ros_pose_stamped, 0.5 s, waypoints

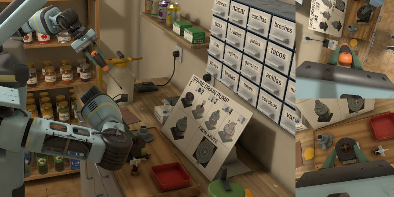R 460 1 144, 65 0 -76, 1 -100 1, 56. L 411 280 347, 54 -33 -77, -83 -5 -56, 32. Base. Camera 79 -1225 877, 32 85 -42, 94 -33 3
right_pose: {position: {x: 0.4599, y: 0.0006, z: 0.1444}, orientation: {x: 0.939, y: 0.004, z: 0.344, w: 0.002}}
right_gripper: {position: 0.0559}
left_pose: {position: {x: 0.4106, y: 0.2801, z: 0.3465}, orientation: {x: -0.647, y: 0.685, z: -0.323, w: 0.091}}
left_gripper: {position: 0.0324}
base: {forward: 0.0000, left: 0.0000, turn_left: 0.000}

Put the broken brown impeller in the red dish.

right_pose: {position: {x: 0.4822, y: -0.0002, z: 0.1175}, orientation: {x: 0.938, y: 0.002, z: 0.346, w: 0.000}}
left_pose: {position: {x: 0.4107, y: 0.2801, z: 0.3467}, orientation: {x: -0.647, y: 0.685, z: -0.324, w: 0.091}}
left_gripper: {position: 0.0000}
base: {forward: 0.0000, left: 0.0001, turn_left: 0.000}
